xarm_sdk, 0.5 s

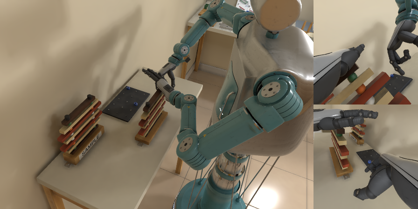R 370 -241 83, -17 47 -87, 94 34 0, 39, tips 15 10 124, 15 84 125, 7 43 74. L 421 -143 142, 57 -46 -68, -56 39 -73, 30, tips 55 -104 75, 27 -143 97, 4 -153 102. Camera 353 841 892, 4 -76 -65, -99 -10 6
right.set_servo_cartesian([370.0, -241.3, 83.0, -179.7, -30.0, 109.8])
right.set_gripper_position(348)
right.move_thumb(15.4, 9.5, 124.0)
right.move_index(15.2, 84.1, 125.3)
right.move_middle(6.6, 43.4, 74.3)
left.set_servo_cartesian([421.3, -142.7, 141.9, -132.9, -2.0, -127.4])
left.set_gripper_position(264)
left.move_thumb(55.4, -103.6, 74.5)
left.move_index(26.8, -143.5, 96.7)
left.move_middle(4.2, -153.4, 102.0)

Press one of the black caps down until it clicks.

right.set_servo_cartesian([370.4, -241.5, 82.5, -179.7, -30.0, 109.8])
right.set_gripper_position(350)
right.move_thumb(15.4, 9.3, 124.0)
right.move_index(15.3, 84.3, 125.3)
right.move_middle(6.6, 43.4, 74.4)
left.set_servo_cartesian([422.5, -142.2, 125.9, -133.0, -2.0, -127.3])
left.set_gripper_position(261)
left.move_thumb(55.9, -103.4, 74.5)
left.move_index(26.8, -143.5, 96.6)
left.move_middle(4.3, -153.5, 101.8)
